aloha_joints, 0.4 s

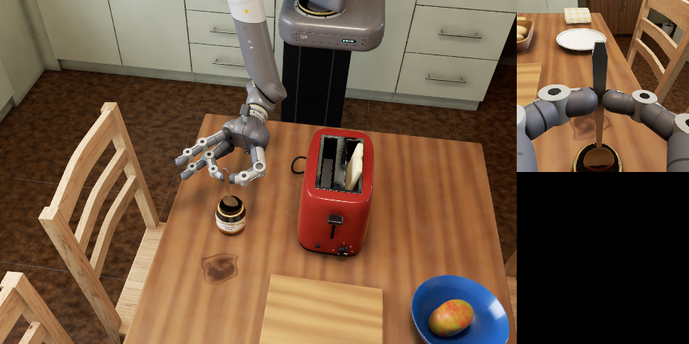R joints 36 50 19 132 145 90 -131, 667 -154 962, 96 -19 -21, -19 -98 0, 3, tips 0 -17 158, 30 108 170, 0 10 160, -30 107 170. Torso joints 797. Camera 1473 51 1849, -68 -11 -72, -16 99 0
[0.626, 0.879, 0.335, 2.297, 2.528, 1.571, -2.295, 0.02, 0.000, -0.017, 0.158, 0.030, 0.108, 0.170, 0.000, 0.010, 0.160, -0.030, 0.107, 0.170, 0.797]

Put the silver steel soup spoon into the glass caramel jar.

[0.615, 0.993, 0.309, 2.261, 2.458, 1.665, -2.349, 0.00, 0.000, -0.014, 0.157, 0.030, 0.107, 0.170, 0.000, 0.006, 0.157, -0.030, 0.108, 0.169, 0.798]
